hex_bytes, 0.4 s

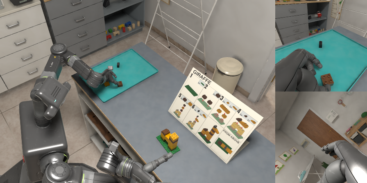R 120 750 335, 97 -6 25, 24 -11 -96, 96, tips 15 -12 123, 21 106 124, 4 106 125, -13 107 122, -28 104 102. L -129 1114 1089, 61 77 18, 28 0 -96, 29, tips 15 -17 124, 15 -77 126, 7 -44 74, -10 -40 66, -21 -40 59. Base. Camera 1174, 0 75 66, 100 0 0

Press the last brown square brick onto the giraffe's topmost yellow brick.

8008018008008008000008008008008008008008008008008008008008008008007CA80795E800800800B1D800800800800800800800800800800800800800800800800800800
